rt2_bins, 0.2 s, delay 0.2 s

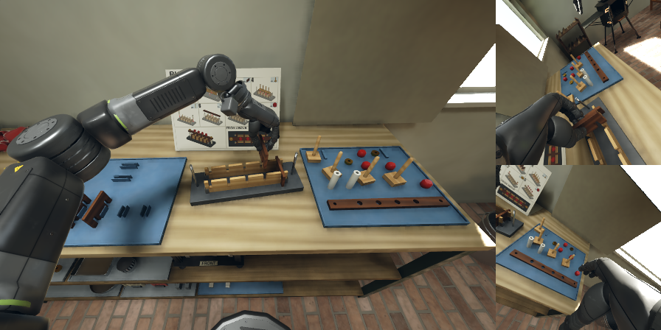R 370 -436 259, 0 0 -100, 100 0 0, 96, tips 15 -12 123, 21 106 124, 4 106 125, -13 107 122, -28 104 102. L 553 10 163, -2 0 -100, -24 97 1, 3, tips 16 -38 125, 24 -56 125, 7 -56 125, -10 -42 56, -22 -42 51. Base. Head 6 37. Camera 154 6 497, 69 8 -72, 10 -99 -2

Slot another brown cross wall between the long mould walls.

0 128 128 128 128 128 128 0 128 128 128 128 128 128 128 128 128 128 128 128 128 128 128 128 128 123 128 128 128 255 128 128 128 128 128 128 128 128 128 128 128 128 128 128 128 128 128 128 128 128
